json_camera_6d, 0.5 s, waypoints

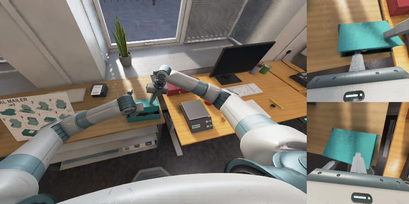R -17 0 769, -28 59 75, 95 5 32, 0. L -117 77 750, 3 26 96, 98 -20 2, 0. Base. Head -9 52. Camera 756, 0 -61 -79
{"right": {"position": [-0.017, 0.000, 0.769], "rotation": [-0.152, -0.804, 0.575, 0.946, 0.049, 0.319], "gripper": 0.000}, "left": {"position": [-0.117, 0.077, 0.750], "rotation": [-0.195, -0.944, 0.265, 0.980, -0.196, 0.023], "gripper": 0.000}, "base": [0.000, 0.000, 0.000], "head": [-0.150, 0.907]}

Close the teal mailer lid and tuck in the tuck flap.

{"right": {"position": [-0.016, 0.020, 0.779], "rotation": [-0.159, -0.795, 0.586, 0.954, 0.028, 0.298], "gripper": 0.000}, "left": {"position": [-0.116, 0.090, 0.758], "rotation": [-0.195, -0.945, 0.262, 0.980, -0.196, 0.023], "gripper": 0.000}, "base": [0.000, 0.000, 0.000], "head": [-0.143, 0.898]}
